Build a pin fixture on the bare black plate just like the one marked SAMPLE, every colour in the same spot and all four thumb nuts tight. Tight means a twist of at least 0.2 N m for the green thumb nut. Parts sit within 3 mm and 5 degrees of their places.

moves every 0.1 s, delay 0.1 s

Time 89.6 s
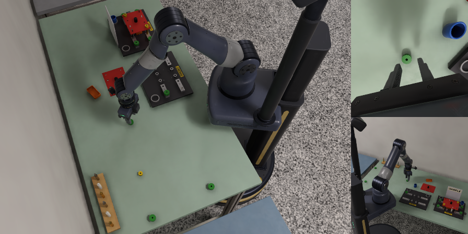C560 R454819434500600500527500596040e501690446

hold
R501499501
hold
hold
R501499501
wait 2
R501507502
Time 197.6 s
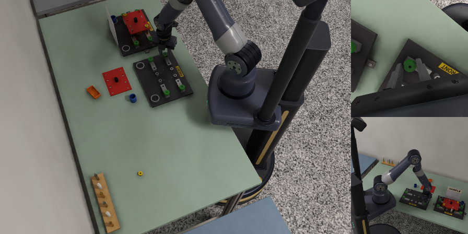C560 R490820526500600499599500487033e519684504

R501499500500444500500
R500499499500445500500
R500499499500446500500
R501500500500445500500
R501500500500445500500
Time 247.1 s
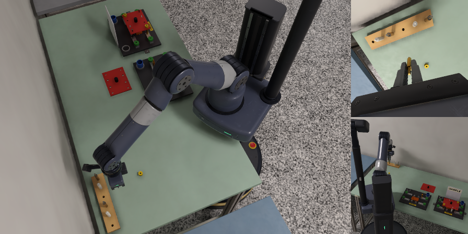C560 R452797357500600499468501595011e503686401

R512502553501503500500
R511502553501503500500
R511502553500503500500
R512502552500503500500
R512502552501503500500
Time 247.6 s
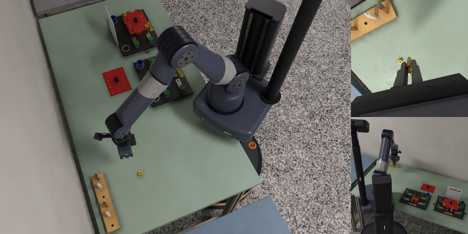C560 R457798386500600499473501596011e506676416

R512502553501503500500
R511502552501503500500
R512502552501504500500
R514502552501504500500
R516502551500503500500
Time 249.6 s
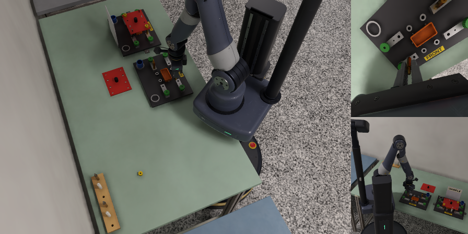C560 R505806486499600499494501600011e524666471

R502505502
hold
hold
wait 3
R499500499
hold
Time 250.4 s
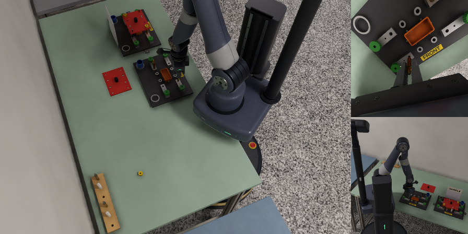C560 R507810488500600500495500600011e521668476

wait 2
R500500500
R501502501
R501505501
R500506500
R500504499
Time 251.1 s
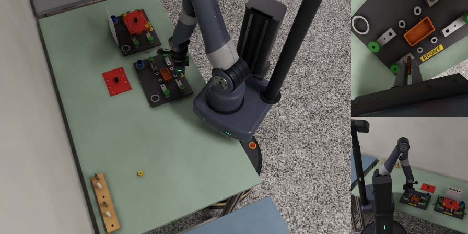C560 R507811488500600500495500600011e520669477

R500502499500500500500
hold
hold
R500501500
R500503500
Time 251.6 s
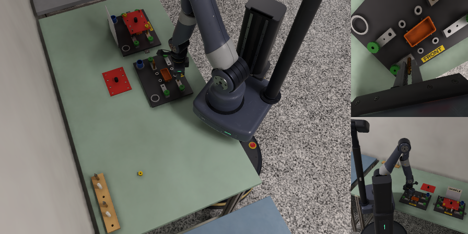C560 R507813488500600500494500600011e519670478

R500505500
R500504500
hold
R500500499500500500511
hold
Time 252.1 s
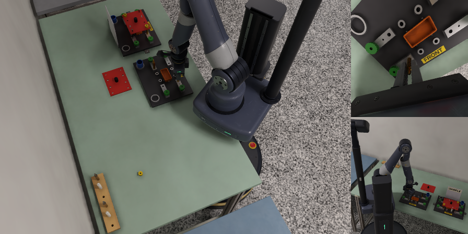C560 R507814488500600500495500600011e518672479

hold
hold
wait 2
R501484500
R500469498
R494465489
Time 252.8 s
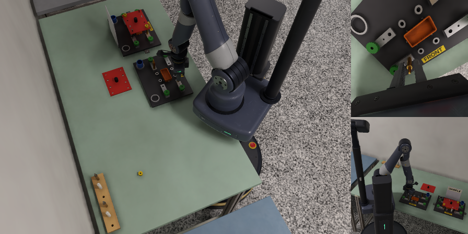C560 R507812488500600500495500600022e520670477

R485468479500498500500
R477479468500497500500
R472492461500497500500
R470499458500497500500
R469501457499496501500
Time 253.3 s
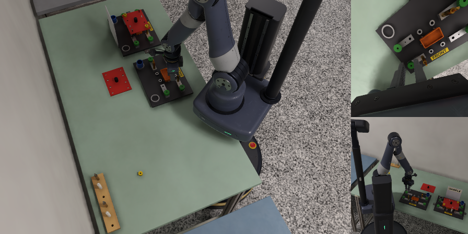C560 R497798473500600501491499600022e526661457

R470502457499496501500
R470502457499497500500
R470502457499497500500
R469502457499496501503
R470502457499496501500
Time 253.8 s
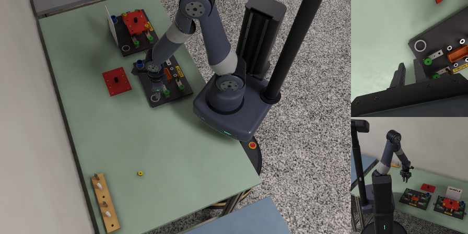C560 R481799449500600501484499599022e518664446

R470502457499496500500
R470502458499496500500
R469502458499497500500
R470502458499497500500
R471502458499496501500
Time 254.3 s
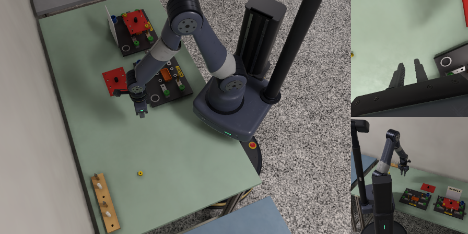C560 R467800428500600501478499598025e510668436

R470501457499496501500
R470501458499497500500
R470501458500497500500
R471501459500496500500
R471501458499496500500
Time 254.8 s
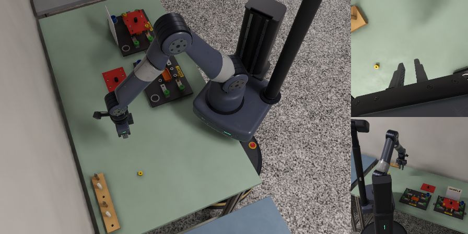C560 R451801404500600501472499596025e502676424

R470501458499497501503
R471500458500497501500
R471500458500496500500
R472502460499496500500
R473503462499497501500
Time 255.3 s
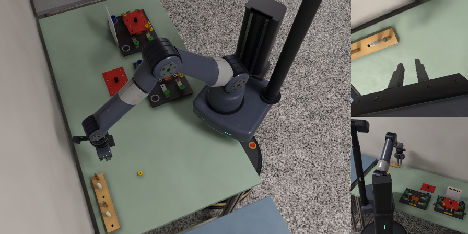C560 R435801381500600501465499594028e493689412

R477508469499498501500
R483512477500498500500
R492508488
hold
R501499501499500501500
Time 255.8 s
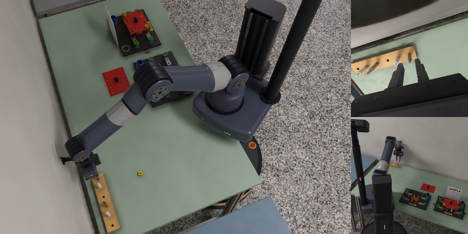C560 R425806365501600501461499592028e487703403

hold
hold
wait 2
R501499501
R502498501
hold
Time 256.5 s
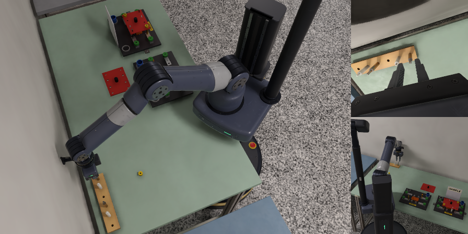C560 R425806365500600500461500592028e487703404

R501499501
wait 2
R501508502
R502516502500500499500
R502521502
R501521501499500500492
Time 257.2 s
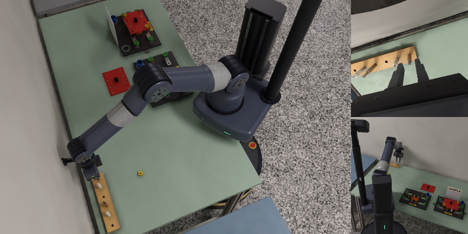C560 R425812366501600500461500592028e486706403

R501518501
R501513501
R501507501
hold
hold
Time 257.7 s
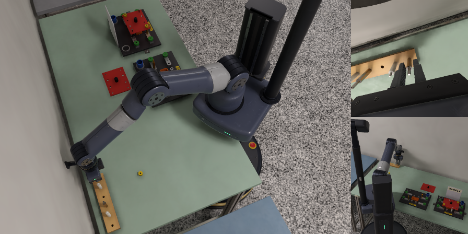C560 R426818366501600499461501592020e484709402

R500498500500500500487
hold
hold
hold
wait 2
R501494501500500500504
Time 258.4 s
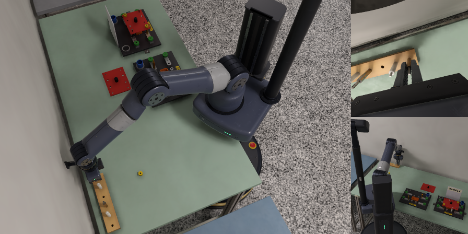C560 R425818366501600500461501592011e484709402

R502487501
R503480504
R506477510
R514479524500501500500
R522483537500502500500
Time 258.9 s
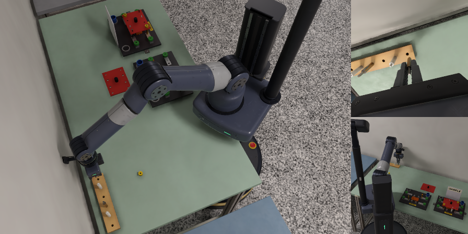C560 R428809371501600499462501592011e488699406

R526490544500502500500
R528495545501502500500
R527498545501502500500
R527498546500502500500
R527498545500502499500
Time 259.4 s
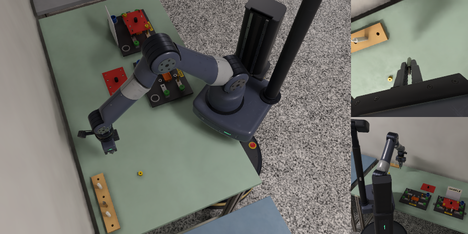C560 R442806396500600499465501594011e495684419

R528498546501502500500
R527498545501502500500
R527498545500502500500
R526498545500502500500
R527498546501502500500
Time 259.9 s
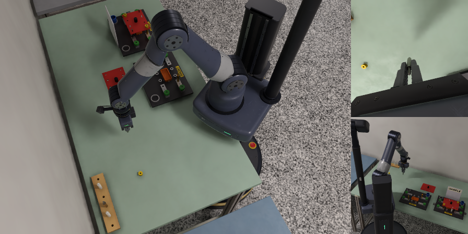C560 R455805418500600499469501595011e500676430

R527498545501502500500
R527498545501502500500
R527498545501502499500
R526498545500502499500
R526498545500502500500
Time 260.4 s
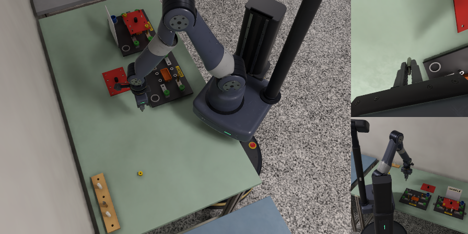C560 R469804443500600500472500596011e507670443

R527498546501502500500
R527498545501502500500
R527499545501502500500
R525501544501502500500
R523505540
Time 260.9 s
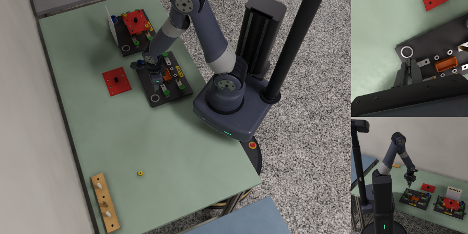C560 R483803469499600499476501597011e515666457

R517514530501501499500
R511520519
R504514509
hold
R500500499
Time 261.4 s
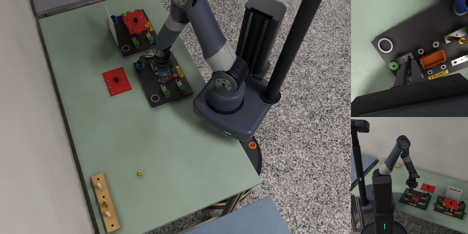C560 R489810481500600500477500597011e513670468

hold
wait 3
R499500499
hold
hold
hold
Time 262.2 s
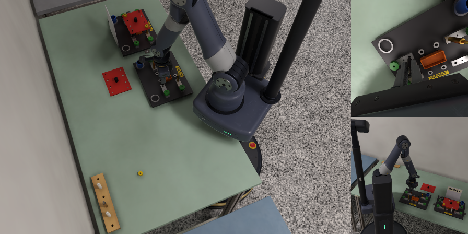C560 R489810480500600500477500597011e512670468

R500501500
R501503500
R501505500
R500506500
R500504500
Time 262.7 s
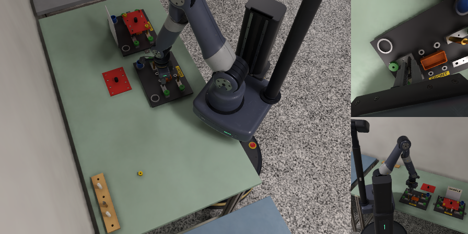C560 R489812480500600500477500597011e511671469

hold
hold
R500502499
R501504499
R501504500
R501503500
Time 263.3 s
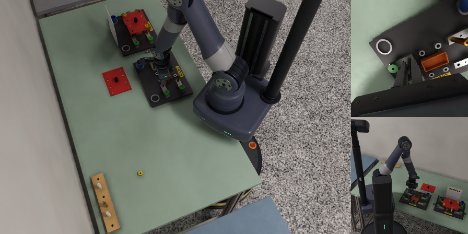C560 R489813480500600500477500597011e509673470

hold
R500500500500500500511
hold
hold
hold
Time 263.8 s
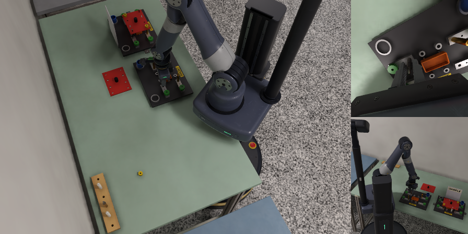C560 R489814480500600500477500597022e509673470

hold
hold
R501484499
R500468497
R494463489
R485467479
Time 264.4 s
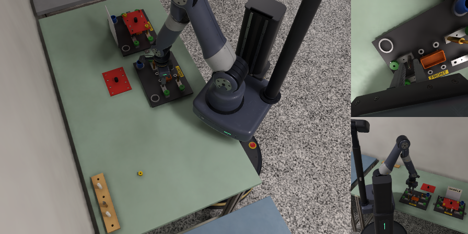C560 R489805479500600500477500597022e518666464

R477480468500499500500
R473494460499498500500
R471500455
R473501453499499500500
R475502452500498500500
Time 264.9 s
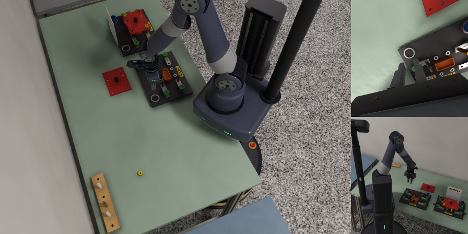C560 R476798459500600500475500597022e516665451

R477502451
R478502450499498501500
R480502451499498501503
R481502450499498500500
R482501450499498500500
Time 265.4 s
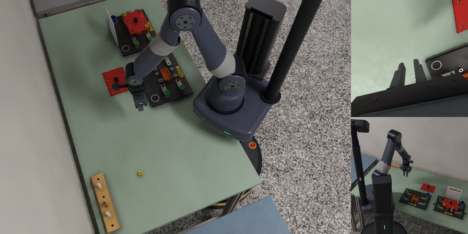C560 R466799435500600501472499596025e510668440

R483501450
R483502449499498500500
R483502449
R484501450499498500500
R485501450
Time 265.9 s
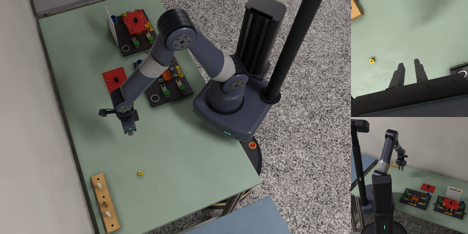C560 R457800407500600500469500595025e505673425

R484501449499498501500
R484501450
R484501450500498500500
R484501450500498500500
R485501450499498500503
